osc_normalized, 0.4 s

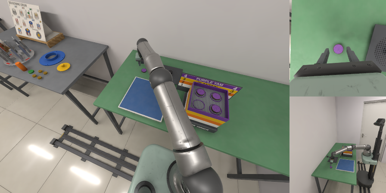R 692 447 68, 28 8 -96, 27 -96 0, 58. Base. Camera -1 176 687, 53 20 -83, 36 -93 0

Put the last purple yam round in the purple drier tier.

[-0.001, 0.003, -0.121, 0.000, 0.000, 0.000, -0.05, 0.000, 0.000, 0.000]
